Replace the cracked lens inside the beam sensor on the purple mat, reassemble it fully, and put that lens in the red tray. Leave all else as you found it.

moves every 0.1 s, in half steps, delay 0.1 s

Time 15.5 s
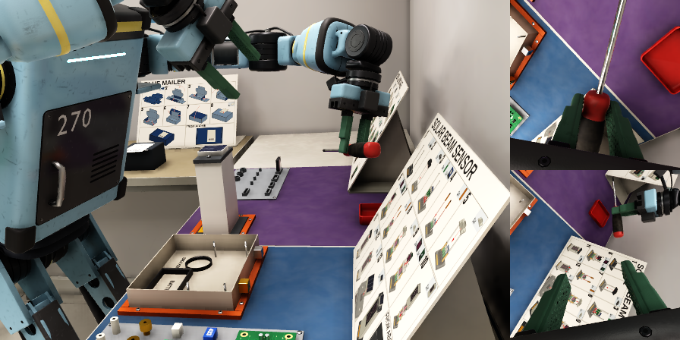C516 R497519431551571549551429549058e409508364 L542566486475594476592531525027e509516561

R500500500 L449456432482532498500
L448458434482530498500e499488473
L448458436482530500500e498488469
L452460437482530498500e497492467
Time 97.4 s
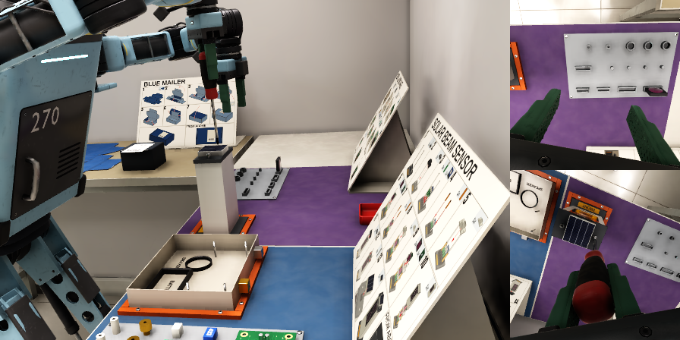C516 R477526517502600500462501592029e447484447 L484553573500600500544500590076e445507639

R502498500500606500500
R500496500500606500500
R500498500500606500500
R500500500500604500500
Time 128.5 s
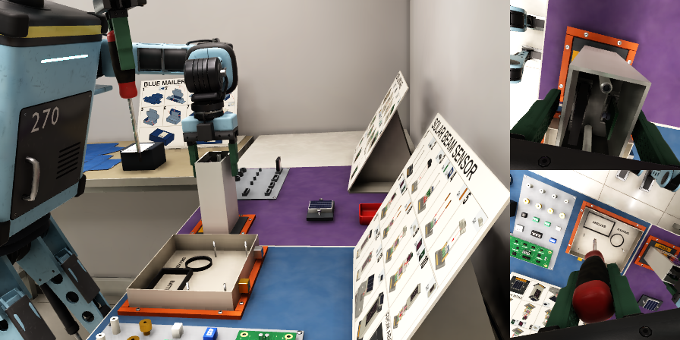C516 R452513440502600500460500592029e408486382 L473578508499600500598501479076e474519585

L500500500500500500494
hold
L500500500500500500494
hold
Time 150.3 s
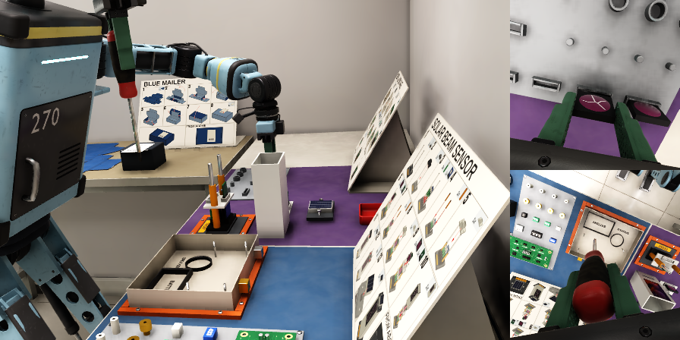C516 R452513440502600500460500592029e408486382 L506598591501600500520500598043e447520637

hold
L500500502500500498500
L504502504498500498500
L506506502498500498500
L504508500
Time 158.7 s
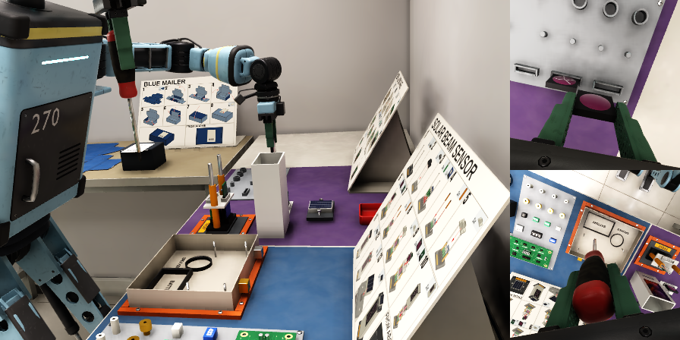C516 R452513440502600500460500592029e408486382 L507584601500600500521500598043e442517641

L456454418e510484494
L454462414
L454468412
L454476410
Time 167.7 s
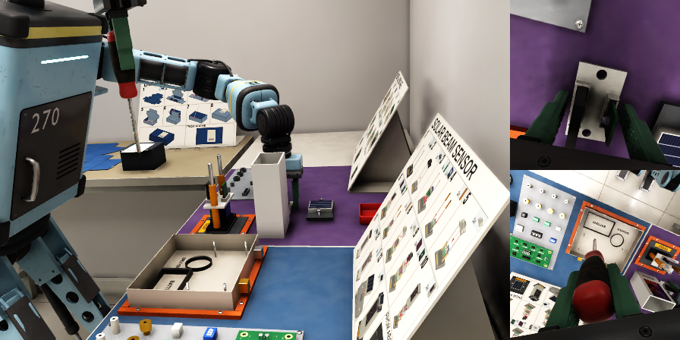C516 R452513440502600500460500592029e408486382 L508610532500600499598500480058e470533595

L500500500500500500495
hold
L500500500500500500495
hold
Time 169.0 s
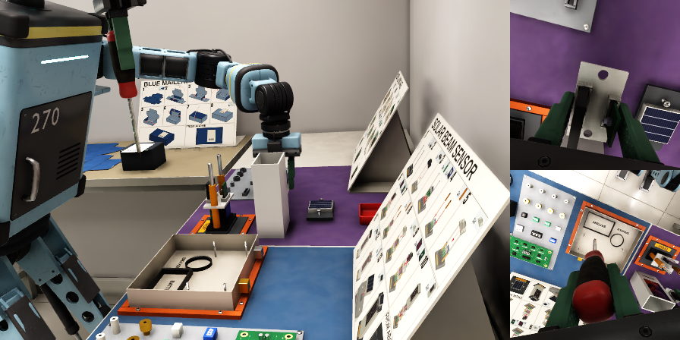C516 R452512440502600500460500592029e408486382 L508594531498600500598502480047e471526597

L490400494500500508500e506454502
L486400493502500506500e506454496
L479402489502500506500e504454494
L475402485500500508500
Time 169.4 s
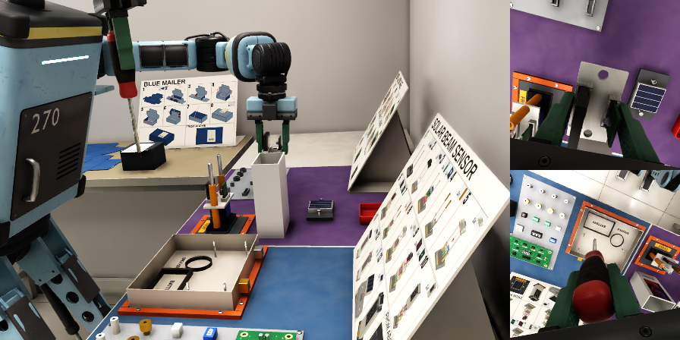C516 R452513440502600500460500592029e408486382 L505572530493600501598507480047e472516597

L469406481
L461414474
L448428464
L436448455500502498500
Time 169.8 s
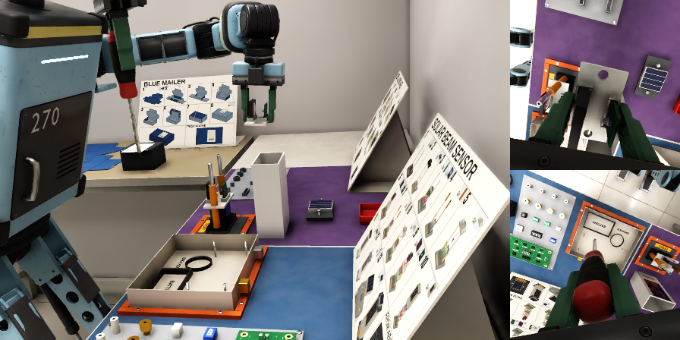C516 R452513440502600500460500592029e408486382 L498552525490600501598510480047e473507595

L425484450e505484476
L423516448
L430544451
L438560457498500498500
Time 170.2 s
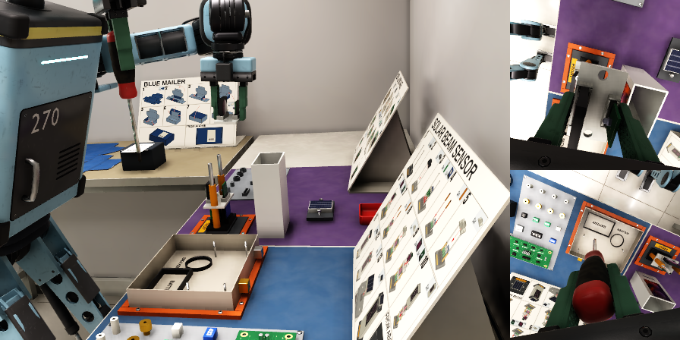C516 R452513440502600500460500592029e408486382 L481550514492600502597509479047e474503590

L456566470498500494500
L475560481497500488500
L492544490497500486500
L500528496497500488500
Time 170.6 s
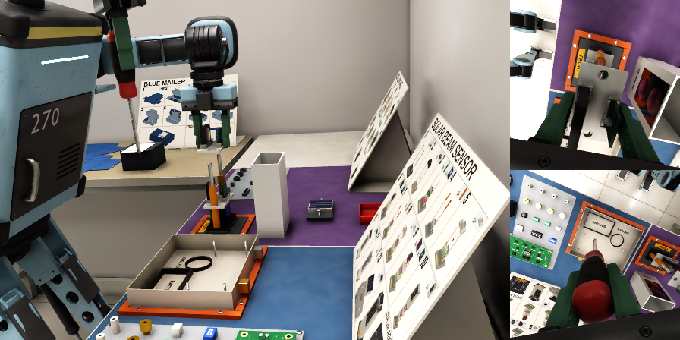C516 R452513440502600500460500592029e408486382 L473564509497600501598503479047e475510585

L502512500498500492500
hold
hold
L500500500
L500502500500500502500
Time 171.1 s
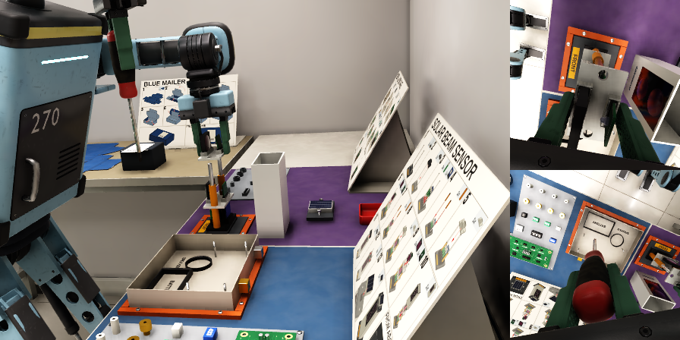C516 R452513440502600500460500592029e408486382 L473566508502600499598498479047e475512586

L498504500502500502500
L500506500
L500510500e500498500
L500510500
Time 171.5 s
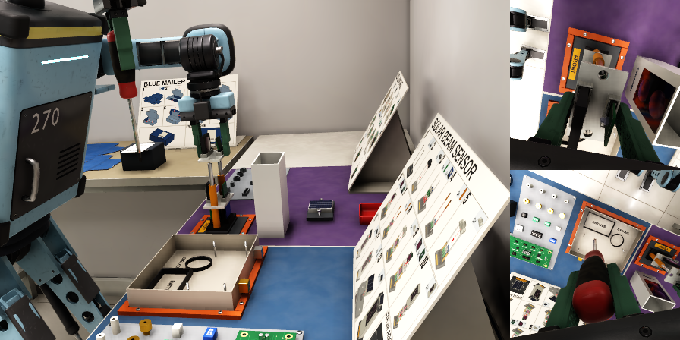C516 R452513440502600500460500592029e408486382 L473567508501600500598499479047e475512585

L500508500
L500512500
L500500500
hold
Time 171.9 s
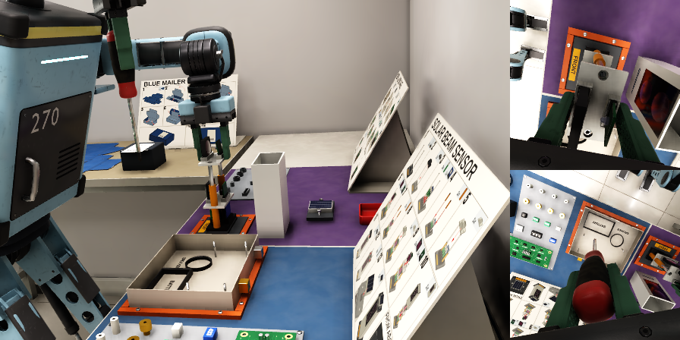C516 R452513440502600500460500592029e408486382 L473569508501600500598499479047e475512585

hold
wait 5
L502500500
L502502500
L502508500
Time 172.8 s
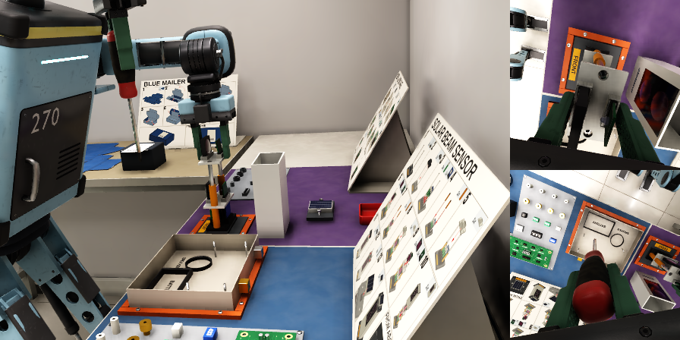C516 R452513440502600500460500592029e408486382 L473568508501600500598499479047e475512585

L502512500
L500512500
L500510500
L502510500
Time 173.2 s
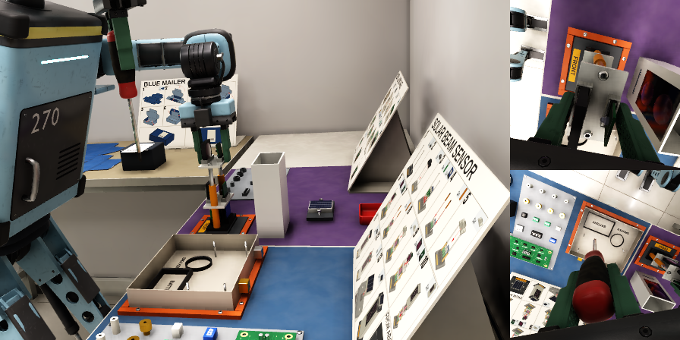C516 R452513440502600500460500592029e408486382 L473571508501600500598499479047e475513585

L502510500
L502512500
L500512500
L500512500
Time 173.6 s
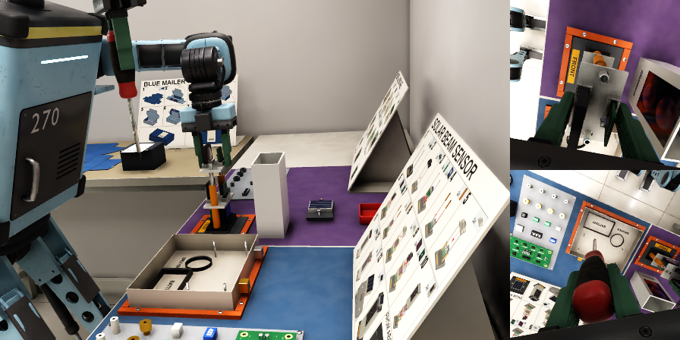C516 R452513440502600500460500592029e408486382 L473573508501600500598499479047e475515585

L502512500
L502510500
L502510500
L502512500
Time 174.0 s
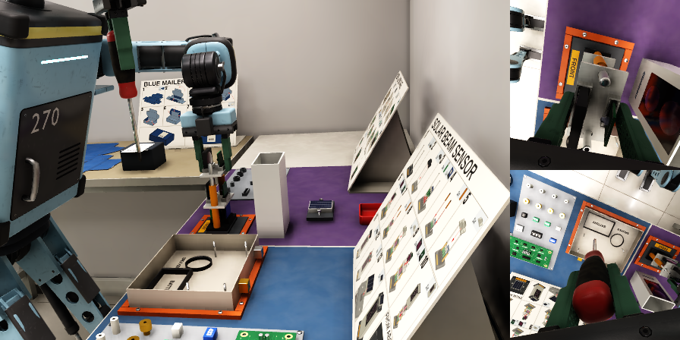C516 R452513440502600500460500592029e408486382 L473576508501600500598499479047e475516585

L500512500
L500512500
L500512500
L502510500
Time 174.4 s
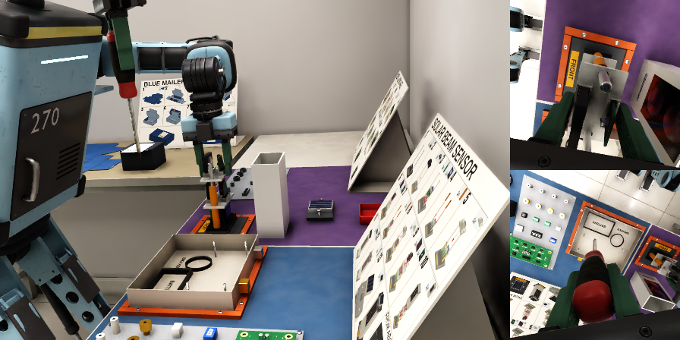C516 R452513440502600500460500592029e408486382 L473578508501600500598499479047e475517585

L502510500
L502512500
hold
L500500500
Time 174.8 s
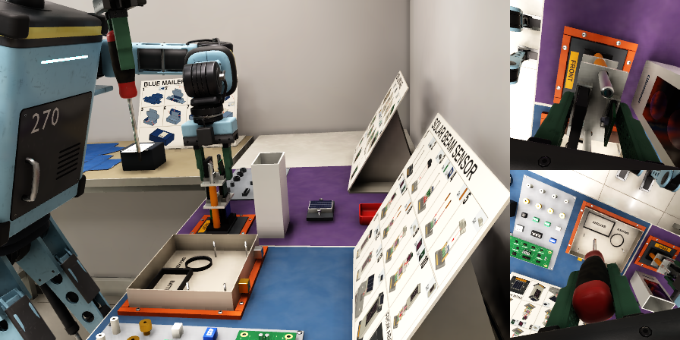C516 R452513440502600500460500592029e408486382 L473580508501600500598499479047e474519585

L502500500
hold
hold
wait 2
L502500500500500500515
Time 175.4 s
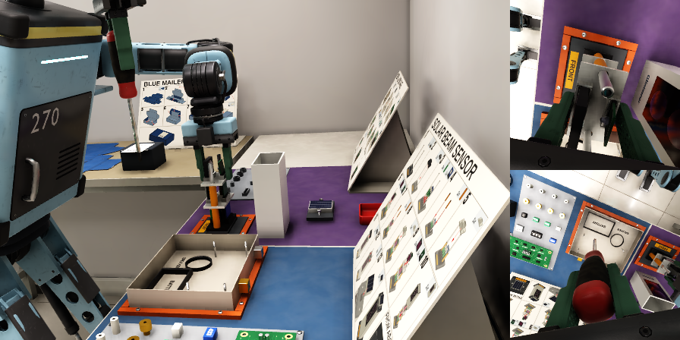C516 R452513440502600500460500592029e408486382 L473580508501600500598499479047e475519585

hold
hold
hold
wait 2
L500484500
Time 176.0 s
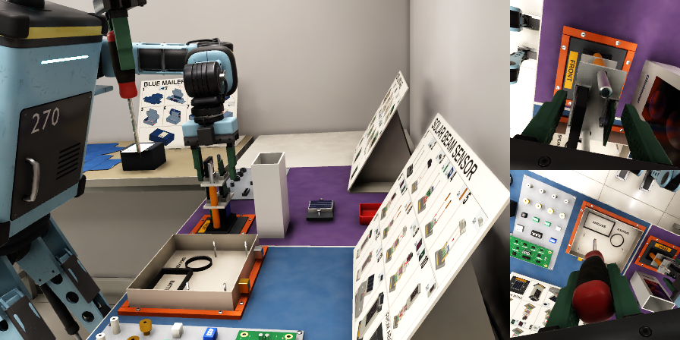C516 R452513440502600500460500592029e408486382 L473580508501600500598499479062e475519585

L500466500
L500444500
L506432498500500500507
L538434492
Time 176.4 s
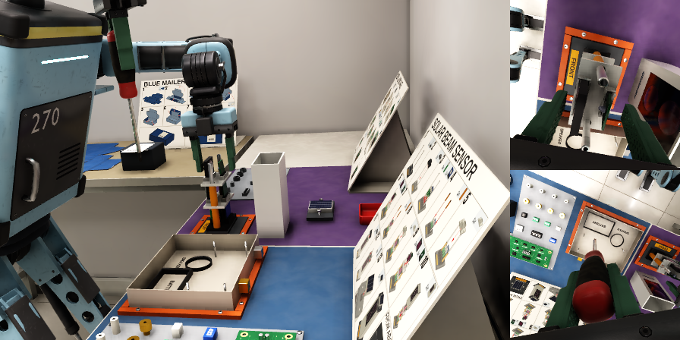C516 R452513440502600500460500592029e408486382 L473573508501600500598499479062e475516585

L569448487500500502509
L587466484
L593482481500498502500e502484466
L585500482
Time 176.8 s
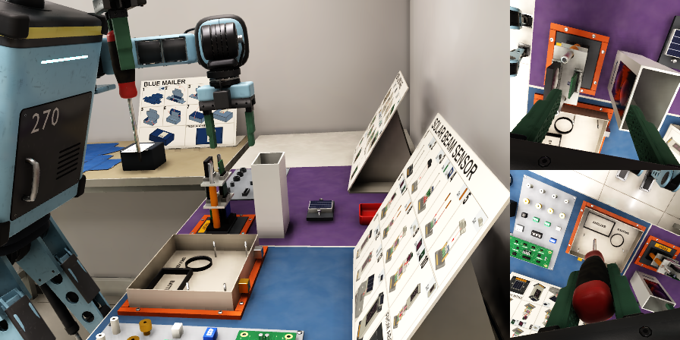C516 R452513440502600500460500592029e408486382 L486562506500600500598499479074e475510582

L571514487
L546526492500500500500
L520526497
L504516500
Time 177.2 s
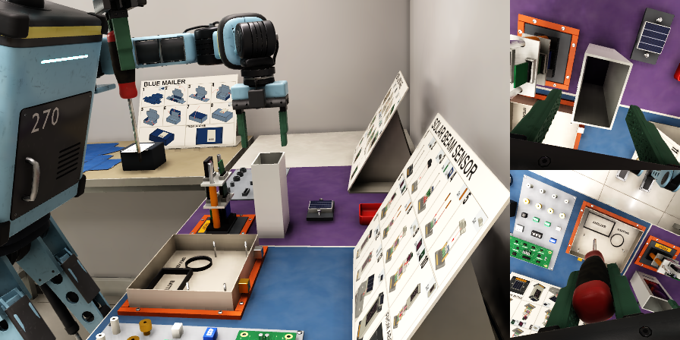C516 R452513440502600500460500592029e408486382 L501563503500600500598500480074e476510575

hold
hold
L500502500
hold
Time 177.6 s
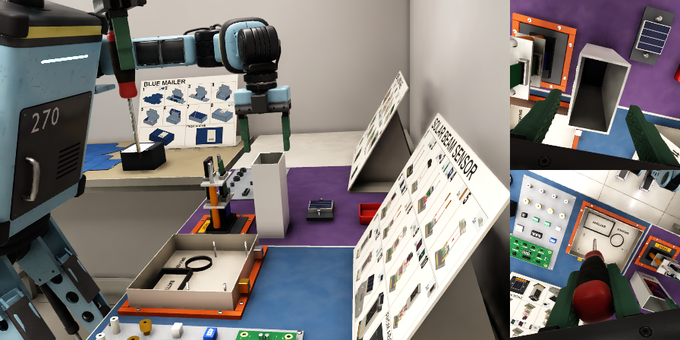C516 R452513440502600500460500592029e408486382 L502566502500600500598500480074e476511575

hold
L502516500
L502532500
L502546500
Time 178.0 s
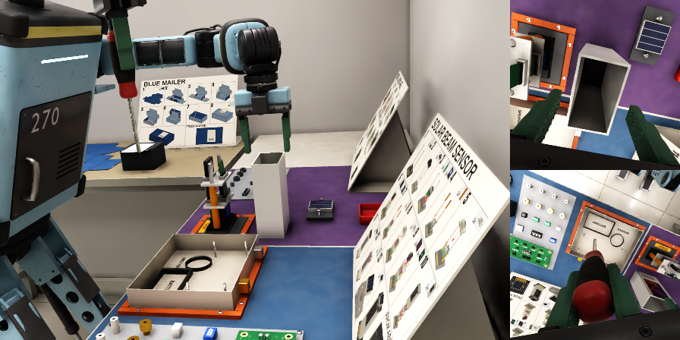C516 R452513440502600500460500592029e408486382 L502566502500600500598500480074e476512575

L502548500
L500542500
L500530500
L500522500
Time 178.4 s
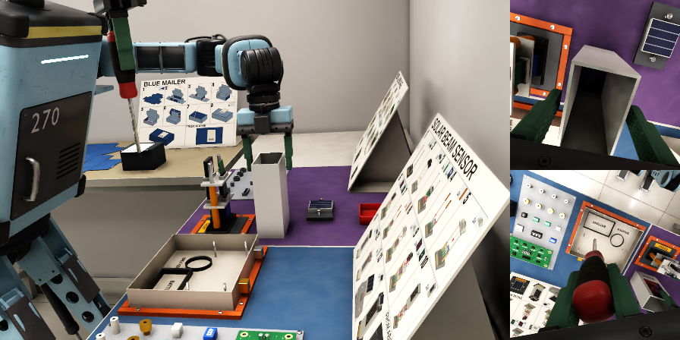C516 R452513440502600500460500592029e408486382 L503576502500600500598500480074e475517574

L500516500
L500508500
hold
L500500500500500500494
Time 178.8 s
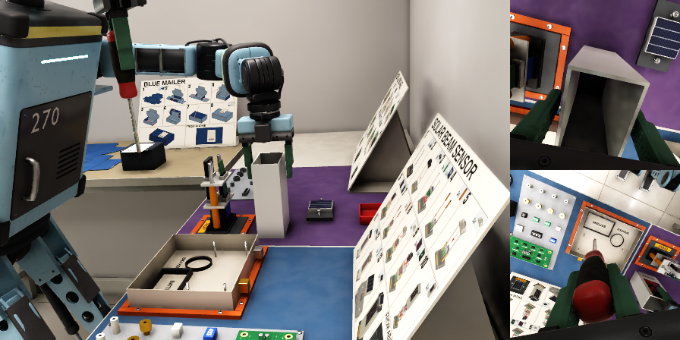C516 R452513440502600500460500592029e408486382 L503580502500600500598500480074e475519574

hold
L500500500500500500494
hold
L500500500500500500494
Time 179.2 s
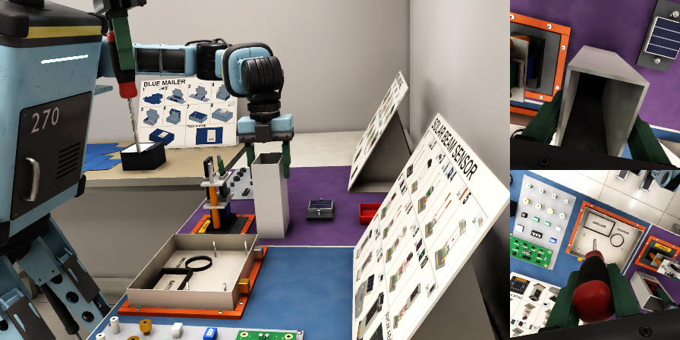C516 R452513440502600500460500592029e408486382 L503580502500600500598500480062e475519574

hold
L500500500500500500494
hold
hold
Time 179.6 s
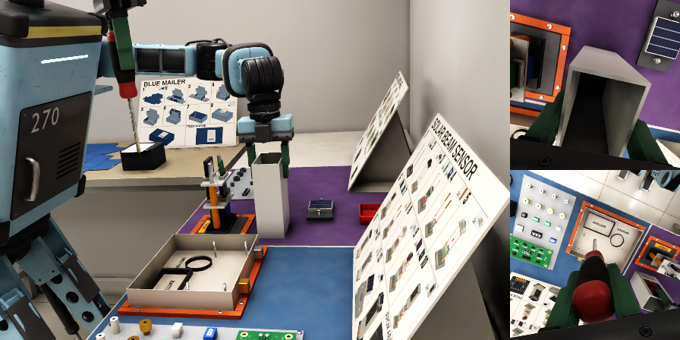C516 R452513440502600500460500592029e408486382 L503580502500600500598500480058e475519574

hold
L500484500e502484500
L500462500
L496434500
L492416500
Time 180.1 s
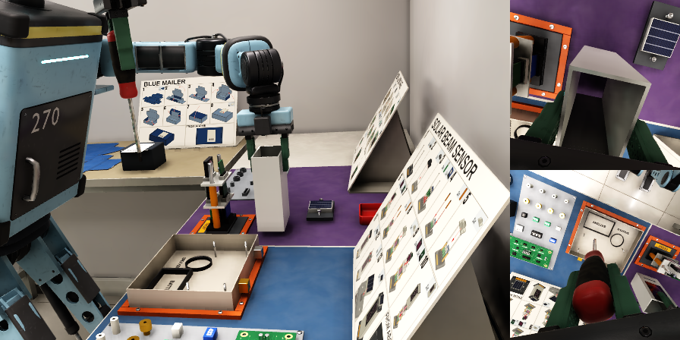C516 R452513440502600500460500592029e408486382 L502575502500600500598500480058e475517574

L486404503
L480402505e500446508
L470402505
L462406508
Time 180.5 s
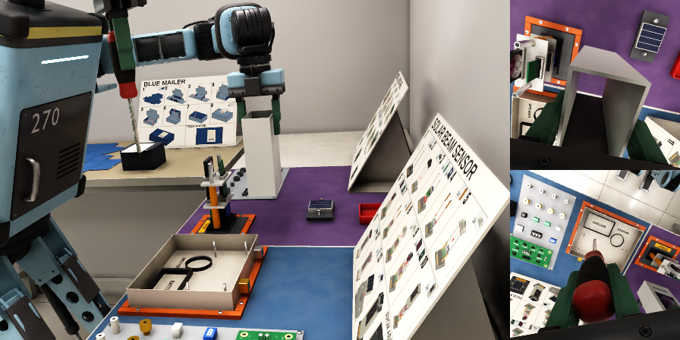C516 R452513440502600500460500592029e408486382 L499554503500600500598500480058e476507576

L452412510
L440422511
L429432513500502500500e489446523
L423446516e485440529
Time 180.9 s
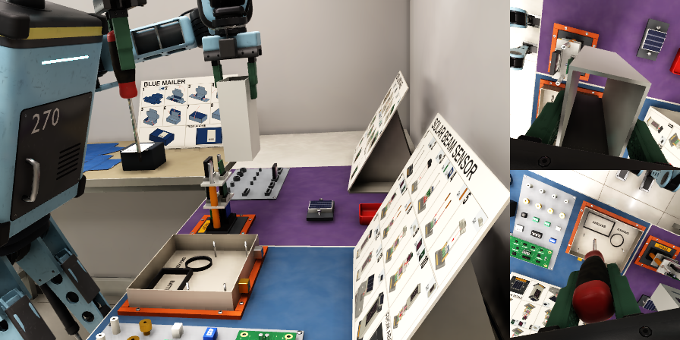C516 R452513440502600500460500592029e408486382 L487536505500600500598500480058e475497579

L427478516e491468520
L440512511500500500500e497496520
L468536506
L490546502
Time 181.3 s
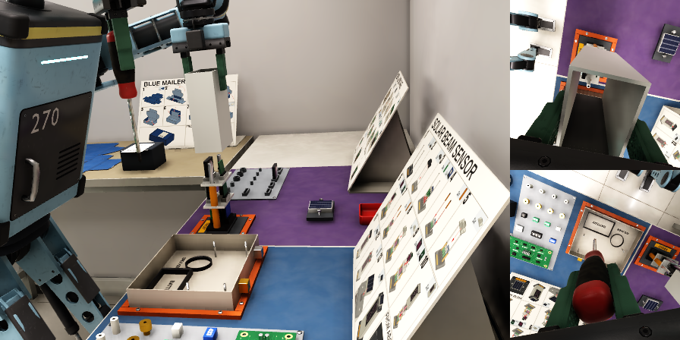C516 R452513440502600500460500592029e408486382 L473533508501600500598499479058e473490584

L500552500
L500548498
L500536500
L500524500
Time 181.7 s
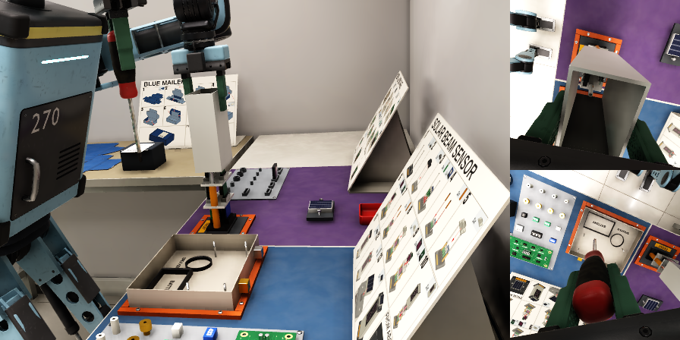C516 R452513440502600500460500592029e408486382 L473543508500600500598500479058e474495585

L500512500
hold
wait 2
L502500500
L502504500
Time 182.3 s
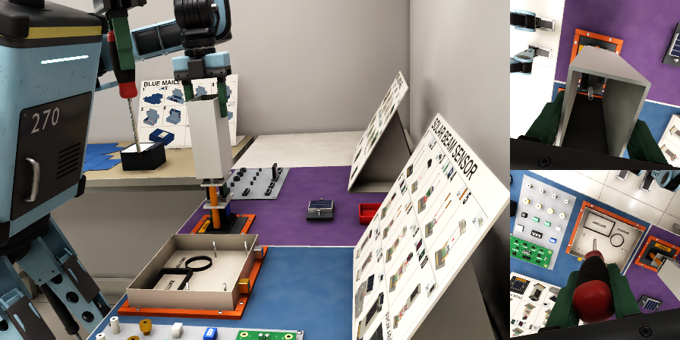C516 R452513440502600500460500592029e408486382 L473546509500600500598500479058e474497585

L500508500
L500510500
L500510500
L500510502
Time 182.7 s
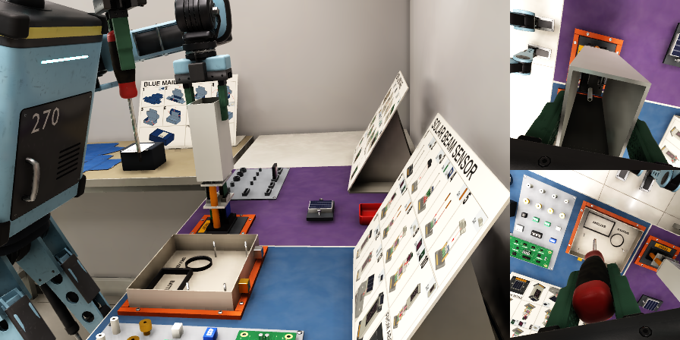C516 R452513440502600500460500592029e408486382 L473548508500600500598500479058e474498586

L500510502
L500510500
L500510498
L500510498
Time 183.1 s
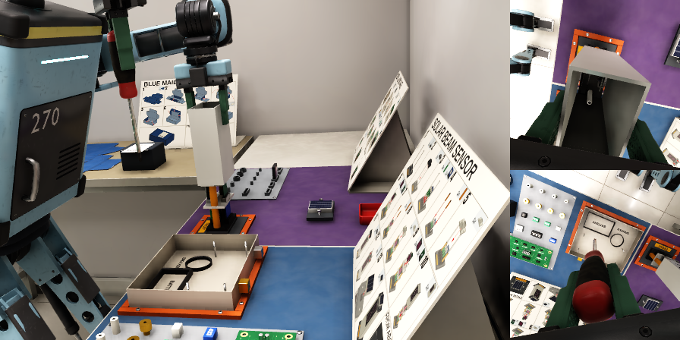C516 R452513440502600500460500592029e408486382 L473550509500600500598500479058e474500586

L500510500
L500510500
L500510500
L500510500
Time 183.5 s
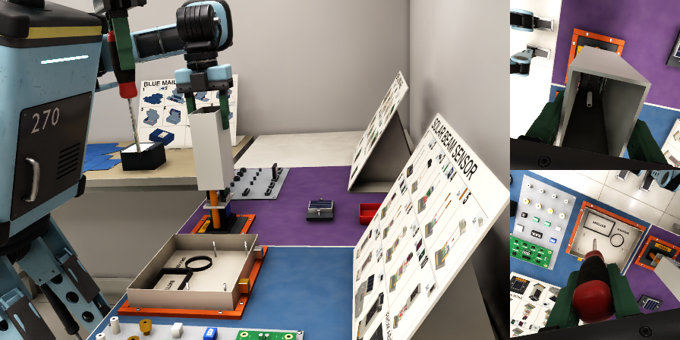C516 R452513440502600500460500592029e408486382 L473553509500600500598500479058e474501586

L500510500
L500510502
L500510502
L500510500
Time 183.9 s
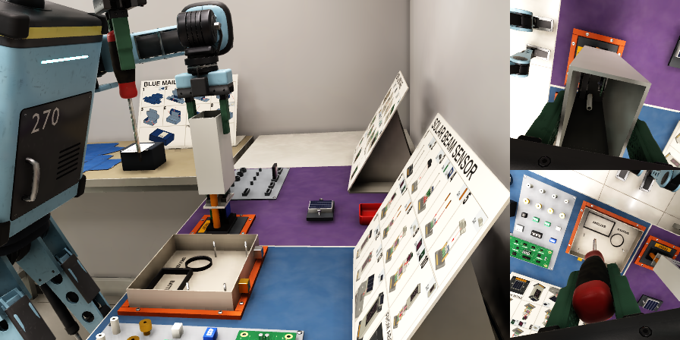C516 R452513440502600500460500592029e408486382 L473555509500600500598500479058e475502586

L500510500e500498500
L500510500
L500510500
L500510500
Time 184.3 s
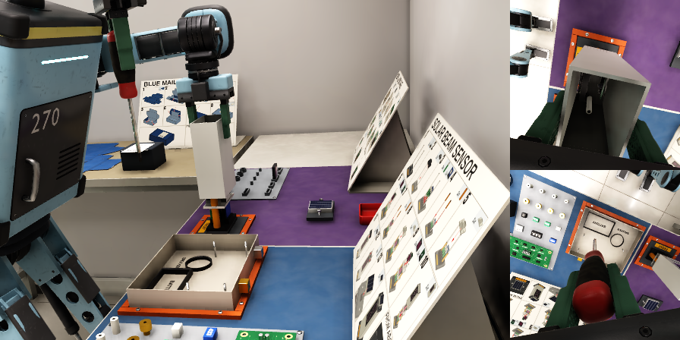C516 R452513440502600500460500592029e408486382 L473558509500600500598500479058e475503586

L500510500
L500510500
L500510500
L500510500
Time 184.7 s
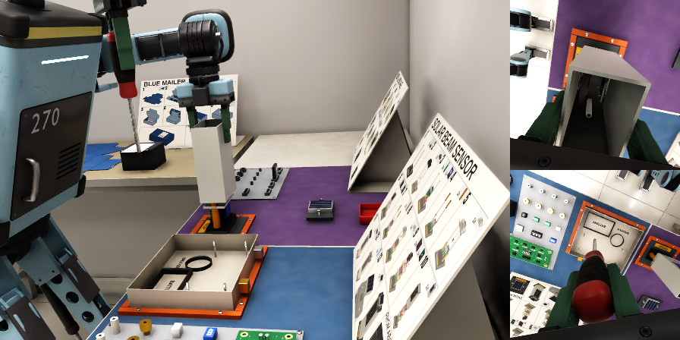C516 R452513440502600500460500592029e408486382 L473560509500600500598500479058e475504586

L500510500
L500510500
L500510500
L500510500
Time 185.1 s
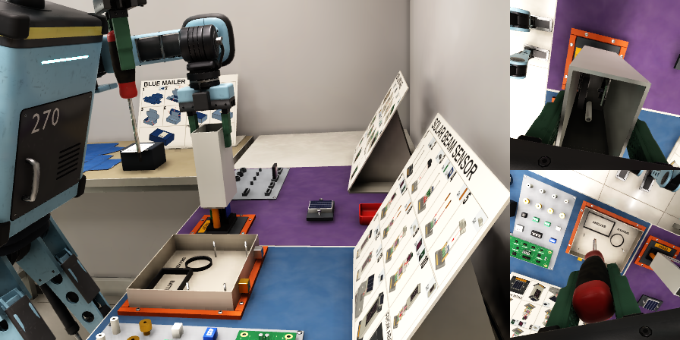C516 R452513440502600500460500592029e408486382 L473563509500600500598500479058e475506586

L500510500
L500510500
L500510500
L500510500
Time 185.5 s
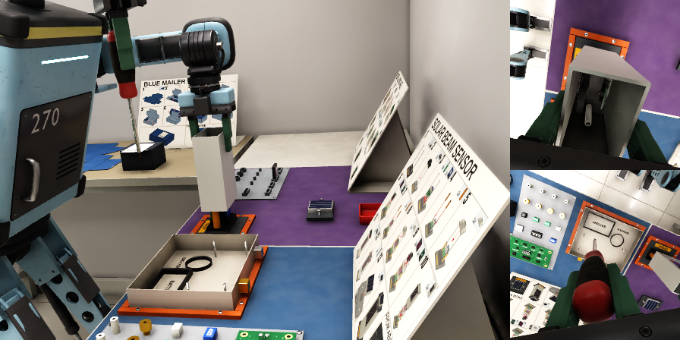C516 R452513440502600500460500592029e408486382 L473565509500600500598500479058e475507586

L500510500
L500510500
L500510500
L500510500
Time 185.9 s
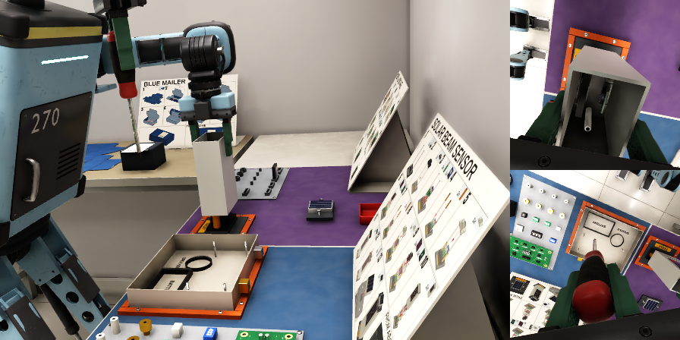C516 R452513440502600500460500592029e408486382 L473567509500600500598500479058e475509586

L500510500
L500510500
L500510500
L500510500
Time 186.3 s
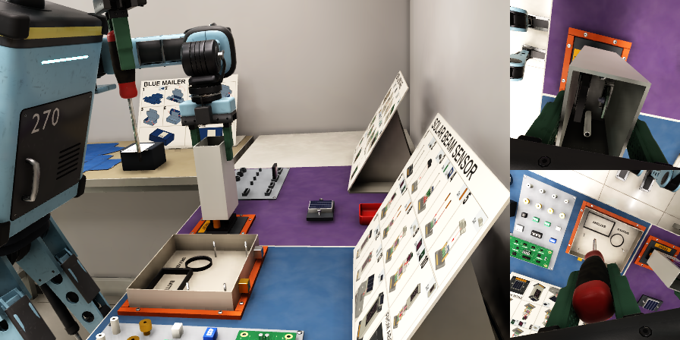C516 R452513440502600500460500592029e408486382 L473570509500600500598500479058e475510586

L500510500
L500510500
L500506500
hold
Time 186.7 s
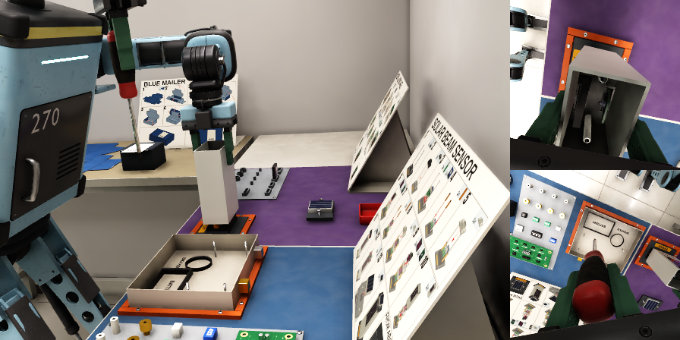C516 R452513440502600500460500592029e408486382 L473572509500600500598500479058e475511586

hold
L500500500
L498502500
L498506500
L498508500
L500510500
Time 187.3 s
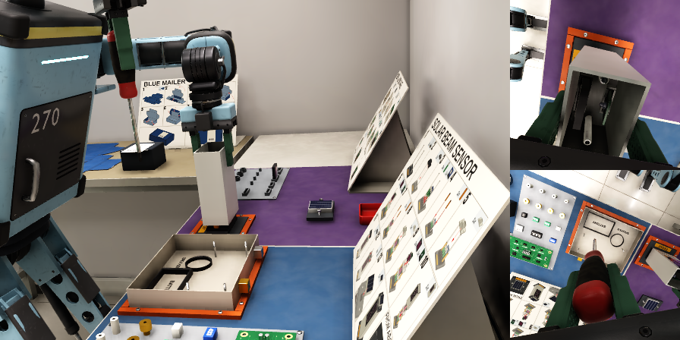C516 R452513440502600500460500592029e408486382 L473573509500600500598500479058e475512586

L500510500
L500510500
L500510500
L500510500
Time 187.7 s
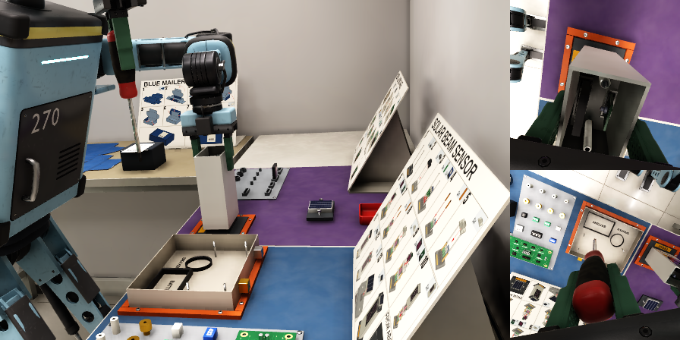C516 R452513440502600500460500592029e408486382 L473575509500600500598500479058e475513586

L500510500
L500508500e500498498
L500510500e500498498
L500506500
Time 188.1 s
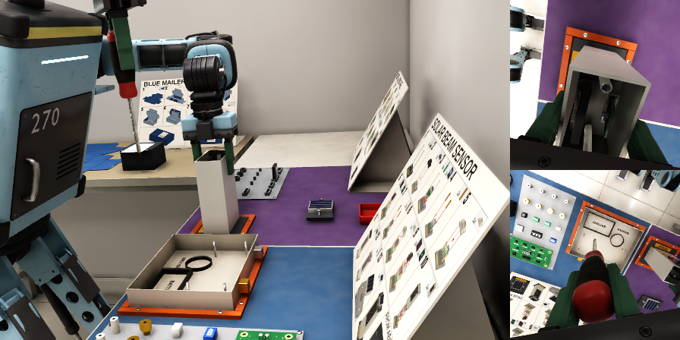C516 R452513440502600500460500592029e408486382 L473578509500600500598500479058e475514585

L500504500
L500500500
hold
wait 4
L500500500500500500517
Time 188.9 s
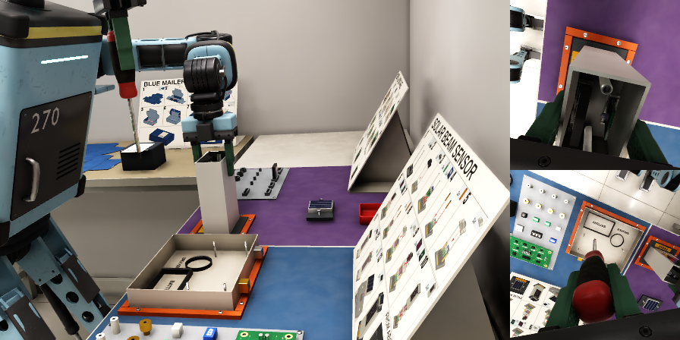C516 R452513440502600500460500592029e408486382 L473578509500600500598500479058e475514585

hold
hold
hold
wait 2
L500488500
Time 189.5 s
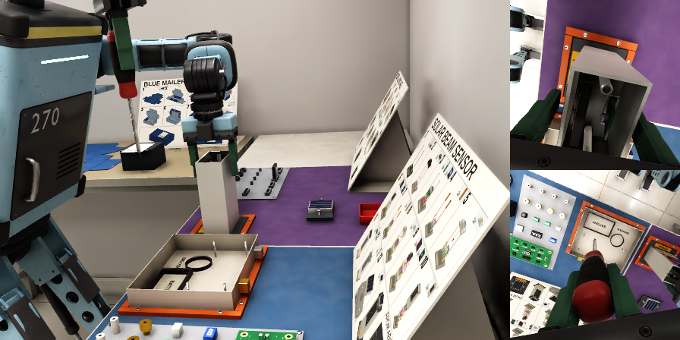C516 R452513440502600500460500592029e408486382 L473578509500600500598500479075e475514585

L500472500
L500456500
L500448500
L500456500
